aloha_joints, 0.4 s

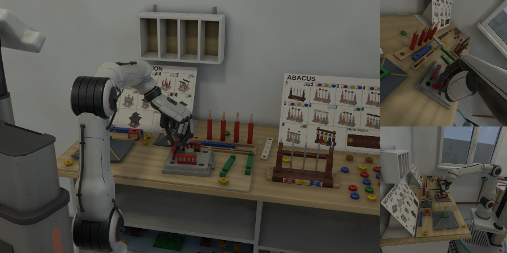R joints -22 2 101 -65 94 67, 555 63 89, -3 1 -100, 42 -91 -2, 7, tips 22 52 176, 34 81 178, 9 80 178, -14 60 80, -31 59 72. Torso joints 185. Base. Camera -636 -694 751, 79 46 -39, 51 -86 1
[-0.383, 0.032, 1.766, -1.131, 1.641, 1.163, 0.05, 0.022, 0.052, 0.176, 0.034, 0.081, 0.178, 0.009, 0.080, 0.178, -0.014, 0.060, 0.080, -0.031, 0.059, 0.072, 0.185, 0.000, 0.000, 0.000]

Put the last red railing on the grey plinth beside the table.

[-0.380, 0.032, 1.767, -1.129, 1.637, 1.163, 0.00, 0.023, 0.066, 0.172, 0.033, 0.075, 0.176, 0.008, 0.071, 0.174, -0.015, 0.061, 0.079, -0.030, 0.059, 0.073, 0.185, 0.000, 0.000, 0.000]
